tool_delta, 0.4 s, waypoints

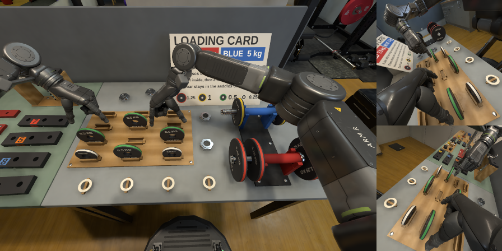R -71 411 338, 16 96 -24, -99 16 -3, 72, tips 15 -12 123, 15 105 124, 7 43 74, -10 40 66, -21 40 59. L -340 404 336, 1 97 -23, -100 1 -3, 72, tips 15 12 123, 15 -106 123, 6 -43 74, -10 -40 66, -21 -39 59. Base. Head -2 47. Camera 1324, 0 79 62, 100 0 0

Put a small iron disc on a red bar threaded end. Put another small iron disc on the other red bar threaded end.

R500499500500500500499t500500500i500499500m500500500r500500500l499500499 L502521507500501500499t500500500i500500500m500500500r500500500l500500500
